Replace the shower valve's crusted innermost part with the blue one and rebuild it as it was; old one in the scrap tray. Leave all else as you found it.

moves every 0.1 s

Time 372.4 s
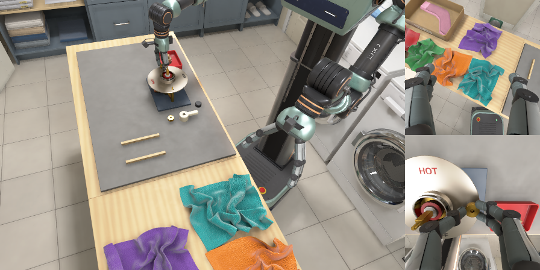C551 R466707514500600500469499595014t500481645i512513646m488513647e522639571 L548648351458581460431500572126t500575645i512426647m488426647e616653416

R502499500500557500500
R502498500500556500500
R502498500500553500500
R502499499499534501500
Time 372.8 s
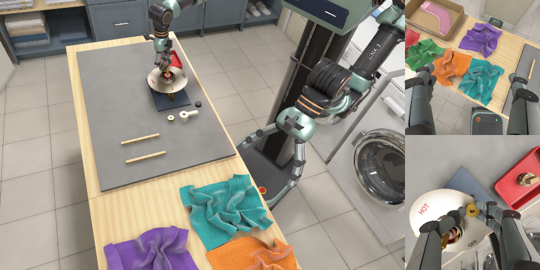C551 R466707514500600500542500591014t500481645i512513646m488513647e522639571 L548648351458582460431500572126t500575645i512426647m488426647e616653416

R502499500500515501500t500511496i500491497m500488495
Rt500510496i500492497m500489495
R502499499500500500500t500512496i500491497m500488495
Rt500510496i500493497m500490496
R502498499500498500500t500503499i500498499m500497499
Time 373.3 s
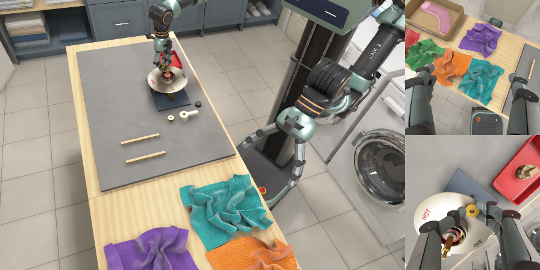C551 R466707514500600500547500588015t500481645i512513646m488513646e522639571 L548648351458581460431500572126t500575645i512426647m488426647e616653416

R502498499500496500500t500499500i500501500m500501500
R502498499500487500500t500498500i500502500m500502500
R502498500500476500500t500497500i500503500m500503500
R501498500500462500500t500496500i500503500m500504500
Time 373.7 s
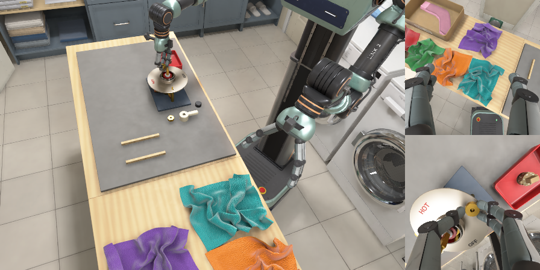C551 R467707514500600500531500595020t500478645i512516647m488515647e522639571 L548648351458582460431500572126t500575645i512426647m488426647e616653416

R501498500500451500500t500494500i500508500m500510500
R501498500500445500500t500497500i500509500m500508500
R501498500500444500500t500500501i500507500m500505500
R501498501500444500500t500502500i500502500
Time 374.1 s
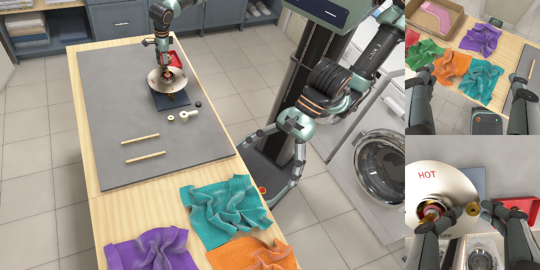C551 R467706514500600500467500594032t500474645i512523647m488523647e522639571 L548648351458581460431500572126t500575645i512426647m488426647e616653416

R501498501500445500500
R501498500500444500500
R501499500500444500500i500499500
R502499500500444500500
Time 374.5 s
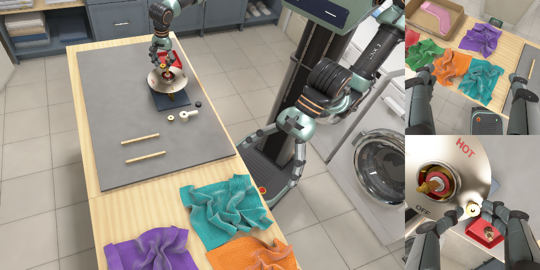C551 R467706514500600500409500542031t500476645i512524647m488523647e522639571 L548648351458581460431500572126t500575645i512426647m488426647e616653416

R502499500500444500500
R501499500500445500500
R501499501500443500500
R501498501500444500500
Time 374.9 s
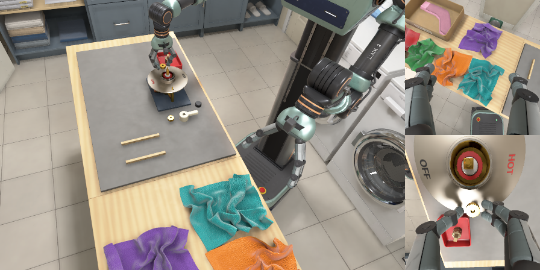C551 R467706514500600500411500455030t500476645i512524647m488523647e522639571 L548648351458581460431500572126t500575645i512426647m488426647e616653416

R501498500500444500500
R501499500500444500500
R502499500500443500500
R502499500500444501500
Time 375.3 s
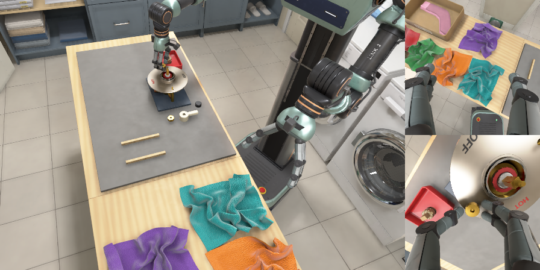C551 R467706514500600500461500408030t500476645i512523647m488523647e522639571 L548648351458581460431500572126t500575645i512426647m488426647e616653416

R501499500500445501500
R501499501500444500500
R501498500500443500500
R501498500500443500500
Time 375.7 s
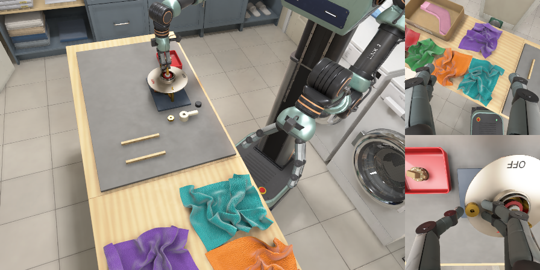C551 R467706514500600500549500413030t500476645i512523647m488523647e522638571 L548648351458581460431500572126t500575645i512426647m488426647e616653416

R501499500501445500500
R502500500501445500500
R502500500500444500500
R501499500500443500500
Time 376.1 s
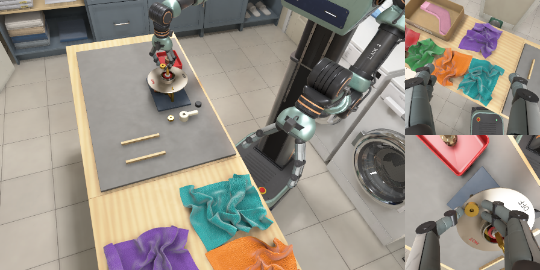C551 R467706514500600500593500464030t500476645i512523647m488523647e522639571 L548648351458582460431500572126t500575645i512426647m488426647e616653416

R501499501500443500500
R501500500500444500500
R501500500500447500500
R501499500500466500500
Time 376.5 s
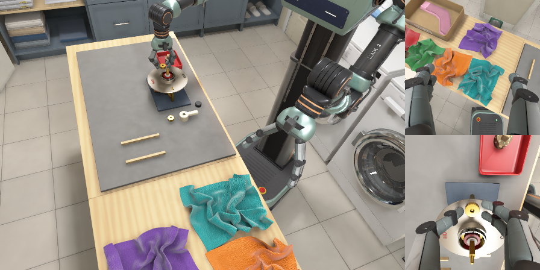C551 R467707514500600500587500550030t500476645i512523647m488523647e522639571 L548648351458581460431500572126t500575645i512426647m488426647e616653416

R502498500500487501500
hold
R502499501500500500500
R501499501
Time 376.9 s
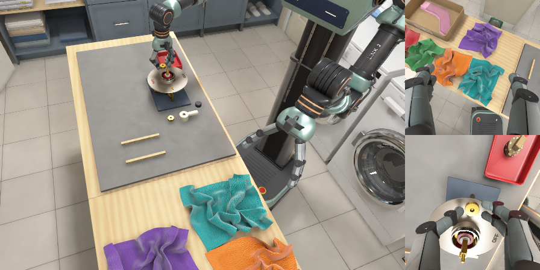C551 R467707514500600500580500560030t500476645i512523647m488523647e522639571 L548648351458581460431500572126t500575645i512426647m488426647e616653416

hold
Rt500504500i500496500m500495500
R501499500t500505500i500495500
R501499500500501500500i500495500m500494500
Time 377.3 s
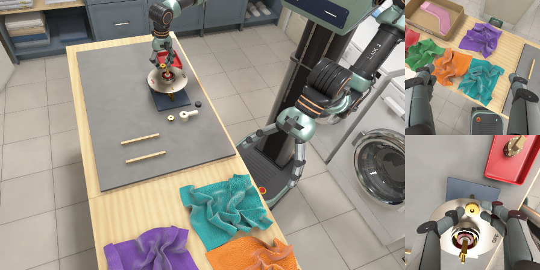C551 R467707514500600500580500560027t500477645i512522647m488521647e522639571 L548648351458582460431500572126t500575645i512426647m488426647e616653416

Rt500499500i500495500m500494500
R501499500500502500500t500499500i500495500m500494500
R501499500499503500500i500495500m500494500
R501498500499505501500i500495500m500499500
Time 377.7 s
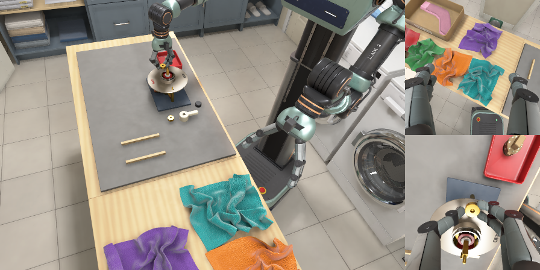C551 R466707514500600500582500557021t500478646i512516647m488515647e522639571 L548648351458581460431500572126t500575645i512426647m488426647e616653416

R501498500500511501500t500503499i500498499m500497498
R501499500500519500500t500509497i500494497m500492497
R501499500500534500500t500515495i500490496m500488495
R501499500500547500500t500511496i500493497m500491497
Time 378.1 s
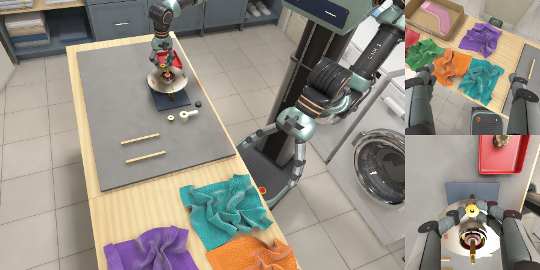C551 R466707514500600500595500532016t500481645i512514646m488514646e522639571 L548648351458582460431500572126t500575645i512426647m488426647e616653416

R501498500500555500500i500493498m500491497
R501498500500556500500t500509497
R501499500500557500500
R501499500500557500500
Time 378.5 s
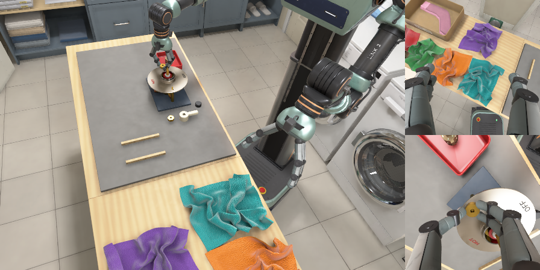C551 R466707514500600500589500455015t500481645i512514646m488513646e522639571 L548648351458581460431500572126t500575645i512426647m488426647e616653416

R501498500500556500500
R502499500500556500500
R502499500500556500500
R502498500500556500500
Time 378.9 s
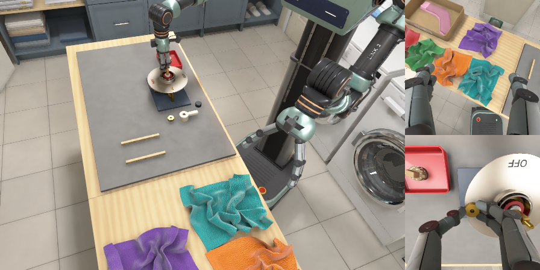C551 R466707514500600500530500405015t500481645i512513646m488513646e522639571 L548648351458582460431500572126t500575645i512426647m488426647e616653416

R502498500500557500500
R502499500500558500500
R502499500500556501500
R502499500500557501500
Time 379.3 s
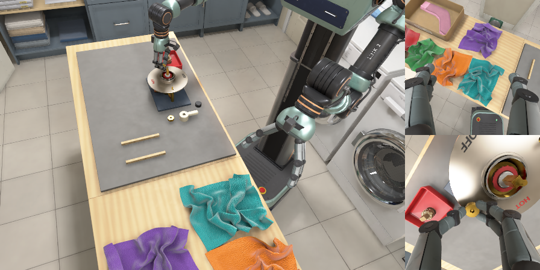C551 R466707514500600500461500408015t500481645i512513646m488513646e522639571 L548648351458582460431500572126t500575645i512426647m488426647e616653416

R502499500500557500500
R502499500499556500500t500511496i500492497m500490497
R502499500499557500500t500513495i500491496m500489496
R502499500500556500500t500515494i500490496m500488495
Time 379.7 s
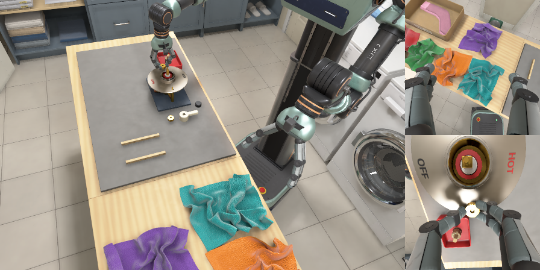C551 R466707514500600500406500465015t500481645i512513646m488513647e522639571 L548648351458581460431500572126t500575645i512426647m488426647e616653416

R502499500500556500500t500514494
R501499500500556500500
R501498500500558500500
R501498500500557500500t500511496i500492497m500490496
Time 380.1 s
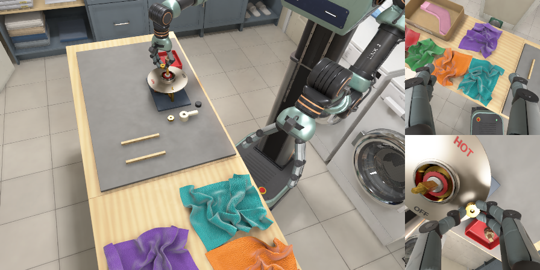C551 R466707514500600500415500552015t500481645i512513646m488513646e522639571 L548648351458581460431500572126t500575645i512426647m488426647e616653416

R501499500500556500500t500509497i500493498m500492497
R501499500500557501500
R502498500500556501500
R501499500499557500500
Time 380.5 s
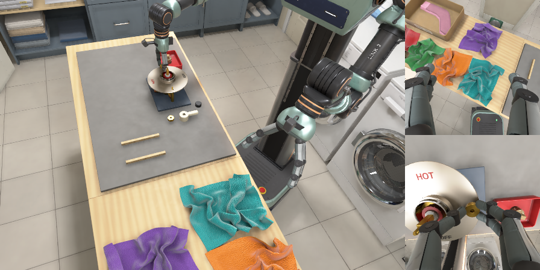C551 R466707514499600500479500598015t500481645i512513646m488513647e522639571 L548648351458581460431500572126t500575645i512426647m488426647e616653416

R501499500499556500500i500493497
R501499500500552500500
R501499500500535500500
R501499500500514500500
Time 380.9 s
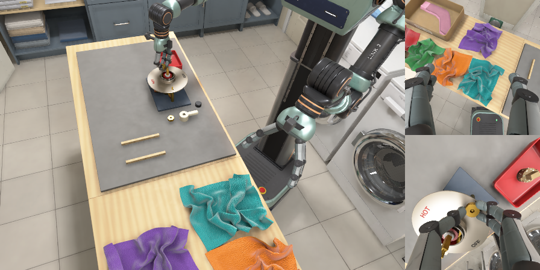C551 R466707514500600500545500589015t500481645i512513646m488513647e522639571 L548648351458581460431500572126t500575645i512426647m488426647e616653416

hold
hold
R501498500500498500500t500507497i500495498m500494497
R501498500500496500500t500502499i500498499m500498499
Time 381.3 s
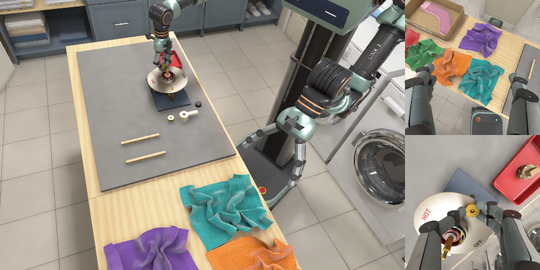C551 R466707514500600500547500588015t500481645i512513646m488513646e522639571 L548648351458581460431500572126t500575645i512426647m488426647e616653416

R501498500500487500500t500499500i500501500m500501500
R501498500500476501500t500498500i500502500m500502500
R501498500500461501500t500497500i500503500m500503500
R501498500500450500500t500496500i500504500m500504500
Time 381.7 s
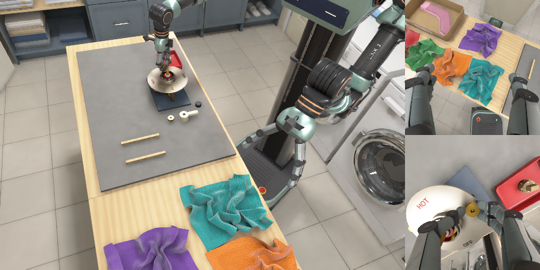C551 R466707514500600500524500597020t500479645i512516646m488516647e522639571 L548648351458581460431500572126t500575645i512426647m488426647e616653416

R501498500500446500500t500495500i500507500m500508500
R501498500500444500500t500497500m500507500
R502498500500443500500t500500501m500505500
R502498500500444500500t500501500
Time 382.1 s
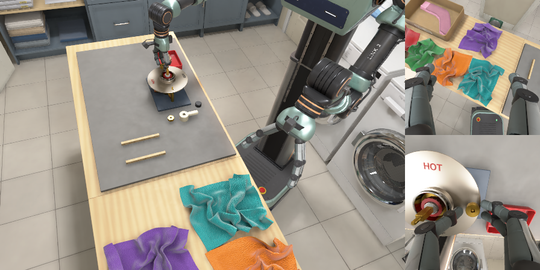C551 R466707514500600500441500581031t500475645i512522646m488523647e522639571 L548648351458582460431500572126t500575645i512426647m488426647e616653416

R502498501500443500500
R501499501500445501500
R501499500500445501500
R501499500500444500500
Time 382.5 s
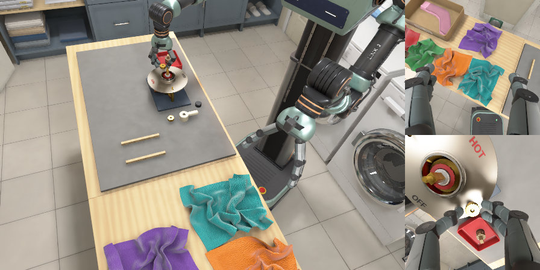C551 R466706514499600500401499514031t500476645i512523646m488524647e522639571 L548648351458581460431500572126t500575645i512426647m488426647e616653416

R501499500501444500500
R501499500501443500500
R502499500500444500500
R502498501500444500500
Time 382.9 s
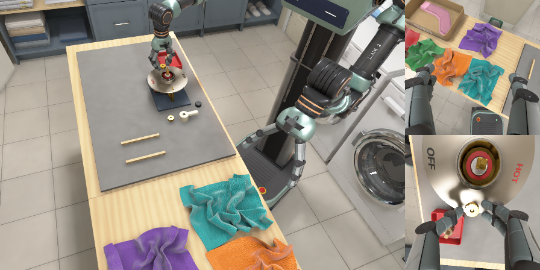C551 R466707514500600500421500438031t500476645i512523646m488524647e522639571 L548648351458582460431500572126t500575645i512426647m488426647e616653416

R501498501500443500500
R501499500500444500500
R501499500500444500500
R501499500500444500500
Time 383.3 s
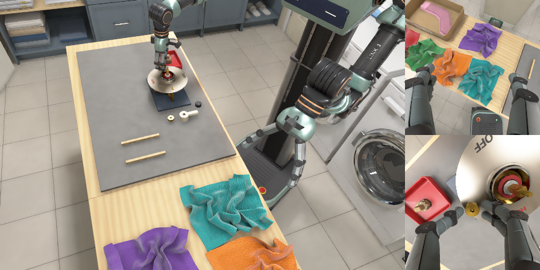C551 R466706514500600500490500400031t500476645i512523646m488524647e522639571 L548648351458581460431500572126t500575645i512426647m488426647e616653416

R501499500500444500500
R502499500500444500500
R502498500500444501500
R501498500500443501500
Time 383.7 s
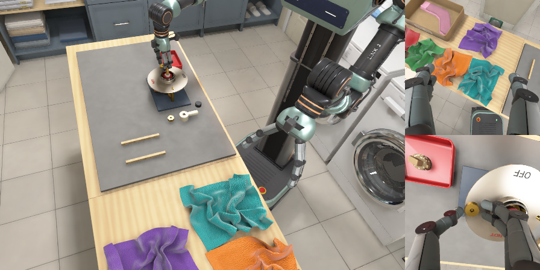C551 R466706514500600500565500424031t500476645i512523646m488524647e522639571 L548648351458582460431500572126t500575645i512426647m488426647e616653416

R501499501500444500500
R501500501500445500500
R501500500500443500500
R501500500500444501500
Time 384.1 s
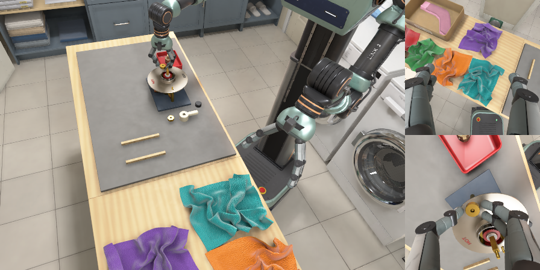C551 R466707514500600500600500494031t500476645i512523646m488524647e522639571 L548648351458581460431500572126t500575645i512426647m488426647e616653416

R502500500500444501500
R502499500500448501500
R502499500500466500500
R501499500500487500500
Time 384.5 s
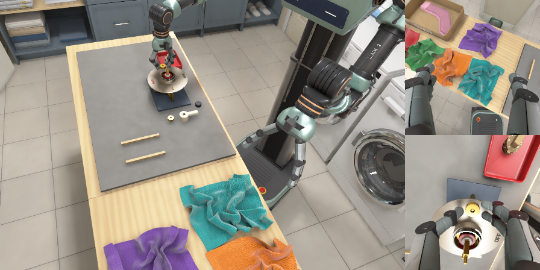C551 R466707514500600500582501558031t500476645i512523646m488524647e522639571 L548648351458581460431500572126t500575645i512426647m488426647e616653416

hold
hold
Rt500503500i500496500m500496500
R502499501500501500500t500504500i500495500m500495500
Rm500495500
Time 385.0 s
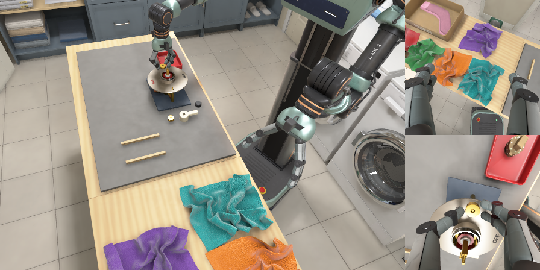C551 R466707514500600500581500559026t500478645i512521646m488521647e522639571 L548648351458581460431500572126t500575645i512426647m488426647e616653416

R502498501501502500500t500504500i500495500m500495500
R502498500501503500500t500499500i500495500m500495500
R502499500500505500500t500499500i500495500m500495500
R501499501500511500500i500495500m500495500
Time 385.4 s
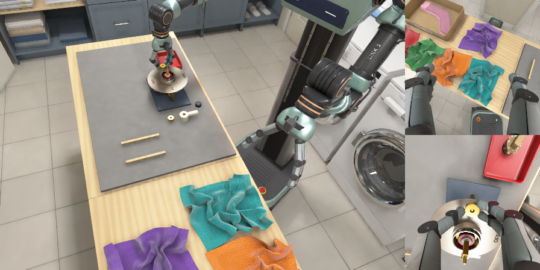C551 R467707514500600500583500556021t500478645i512516647m488516647e522639571 L548648351458582460431500572126t500575645i512426647m488426647e616653416

R501499501500519500500i500501500m500494500
R501499500500534500500t500504499i500497499m500496499
R501499499500547500500t500512496i500492497m500491496
R501498500500554501500t500515495i500489496m500490495
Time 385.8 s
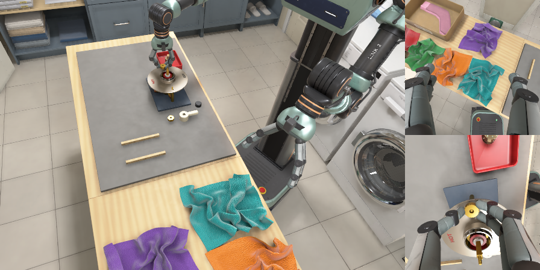C551 R467707514500600500599500514017t500479645i512513646m488513647e522639571 L548648351458581460431500572126t500575645i512426647m488426647e616653416

R501498500500556501500t500515494i500488495m500489494
R501498500500556500500m500489495
R501498501500557500500t500515494i500488495m500488495
R501498501500555500500
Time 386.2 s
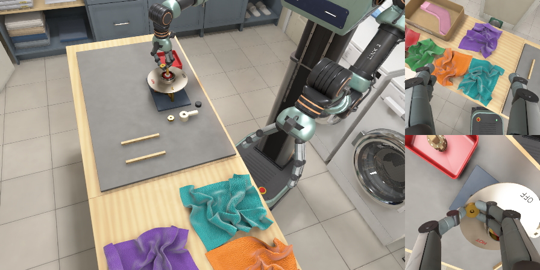C551 R467707514500600500580500439015t500481645i512513646m488513646e522639571 L548648351458581460431500572126t500575645i512426647m488426647e616653416

R501498501500556500500
R501498501500557500500t500517493i500486494m500486494
R502498501500556501500t500519492i500484493m500484493
R502498501500555501500t500521491i500483493m500482493
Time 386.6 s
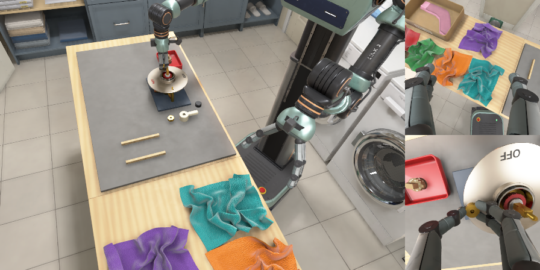C551 R466707514500600500522500402014t500481645i512513646m488513646e522639571 L548648351458582460431500572126t500575645i512426647m488426647e616653416

R502498501500556500500
R502498501500556500500m500482492
R502498500500556500500i500482492
R502498500500556500500
